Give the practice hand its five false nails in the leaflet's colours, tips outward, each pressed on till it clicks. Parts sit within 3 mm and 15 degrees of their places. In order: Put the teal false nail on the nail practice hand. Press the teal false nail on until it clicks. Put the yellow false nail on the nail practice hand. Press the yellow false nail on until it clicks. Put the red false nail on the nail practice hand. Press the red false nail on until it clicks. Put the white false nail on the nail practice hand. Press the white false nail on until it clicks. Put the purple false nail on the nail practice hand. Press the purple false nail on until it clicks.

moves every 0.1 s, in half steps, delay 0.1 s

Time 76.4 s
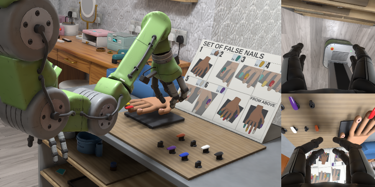C517 R531588524528590533436492576024t519480647i518520647m482520647r482480647e476576453 L432640531500600499572500430126t518574647i518426647m482426647r482574647e376593481

R575524444495500494500
R575530444494502495500
R572534446495502496500
R561536454496500495500
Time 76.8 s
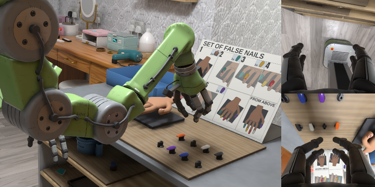C517 R550595511531591529436497577024t519480647i518520647m482520647r482480647e483578447 L432640531499600499572500430126t518574647i518426647m482426647r482574647e376593481

R547534462498500497500
R532526473498500497500
R520518483
R510512490
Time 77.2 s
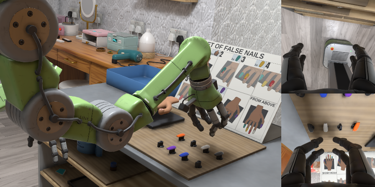C517 R558602505532591528436499577024t519480647i518520647m482520647r482480647e485580444 L432640531499600499572500430126t518574647i518426647m482426647r482574647e376593481

hold
R499500498
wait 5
R498498501
hold
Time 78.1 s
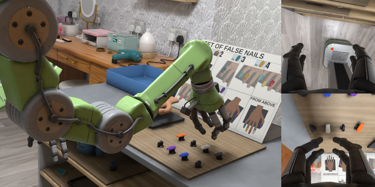C517 R559602504532590528436500577024t519480647i518520647m482520647r482480647e485581443 L432640531499600499572500430126t518574647i518426647m482426647r482574647e376593481

hold
hold
R498518497
R498536497497502500500
